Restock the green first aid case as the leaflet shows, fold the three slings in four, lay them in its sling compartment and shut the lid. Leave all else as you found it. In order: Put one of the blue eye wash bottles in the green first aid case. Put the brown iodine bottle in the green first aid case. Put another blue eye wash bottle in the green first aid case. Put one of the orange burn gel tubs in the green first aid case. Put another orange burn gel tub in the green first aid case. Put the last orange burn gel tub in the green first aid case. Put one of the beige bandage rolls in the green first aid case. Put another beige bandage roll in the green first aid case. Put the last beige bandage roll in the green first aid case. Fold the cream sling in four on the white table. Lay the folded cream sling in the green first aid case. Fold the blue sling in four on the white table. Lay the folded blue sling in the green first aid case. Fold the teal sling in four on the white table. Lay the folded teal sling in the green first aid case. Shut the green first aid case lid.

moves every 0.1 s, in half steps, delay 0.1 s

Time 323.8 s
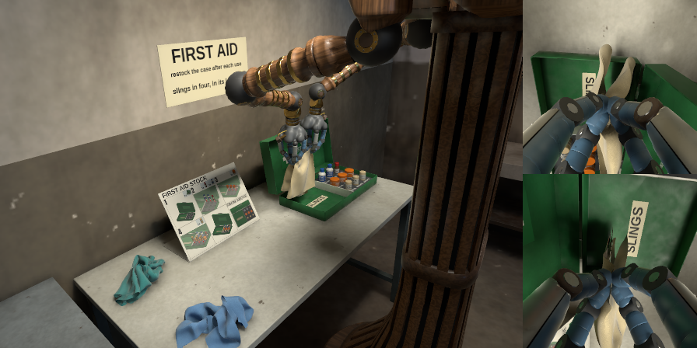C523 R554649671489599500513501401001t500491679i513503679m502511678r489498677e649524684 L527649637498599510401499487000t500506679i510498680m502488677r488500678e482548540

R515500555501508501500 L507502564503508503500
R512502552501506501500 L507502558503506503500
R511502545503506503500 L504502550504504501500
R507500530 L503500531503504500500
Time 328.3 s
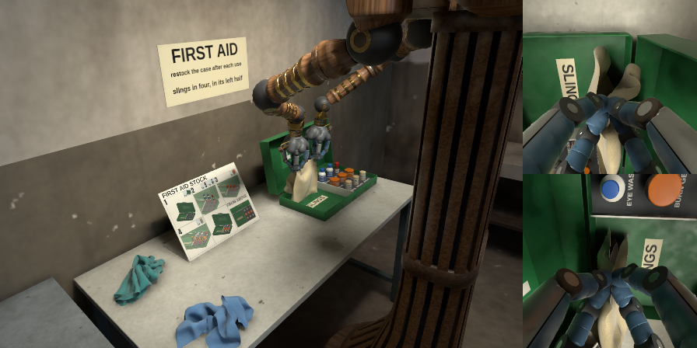C523 R561669688487599502506503400001t500491679i513503679m502511678r489498677e655537681 L532669656497599512400497495000t500506679i510498680m502488677r488500678e503558555

R523522478501500501500 L521524476e509514497
R521522476 L523524475e509516497
R521522476501500501500 L521522476
R523522478e506514494 L520520478
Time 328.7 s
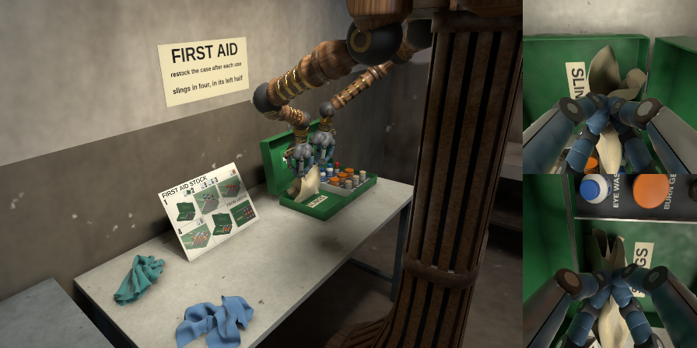C523 R565674684486599503506504400001t500491679i513503679m502511678r489498677e658541679 L536674652496599513400496495000t500506679i510498680m502488677r488500678e503561554

R523522478 L521522476
R521522476 L521522476501500501500
R521524473e524538482 L521522476
R520522475501500501500e534550475 L521522476
